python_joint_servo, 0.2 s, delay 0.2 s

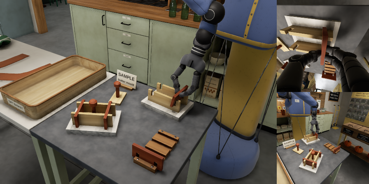R joints 106 8 -119 116 -68 -19 91, 688 62 911, 40 -4 -92, -23 96 -15, 5, tips 0 -14 175, 15 14 177, -15 14 177. Torso joints 721. Camera 1431 639 1493, -55 -64 -54, -76 64 1
arm.servo_j([1.847, 0.137, -2.075, 2.021, -1.194, -0.331, 1.585])
arm.gripper.move(0.005)
arm.move_thumb(0.000, -0.014, 0.175)
arm.move_index(0.015, 0.014, 0.177)
arm.move_middle(-0.015, 0.014, 0.177)
torso.move(0.721)

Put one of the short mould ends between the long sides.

arm.servo_j([1.819, 0.246, -2.063, 2.056, -1.073, -0.376, 1.518])
arm.gripper.move(0.000)
arm.move_thumb(0.000, 0.013, 0.161)
arm.move_index(0.015, -0.010, 0.166)
arm.move_middle(-0.015, -0.009, 0.166)
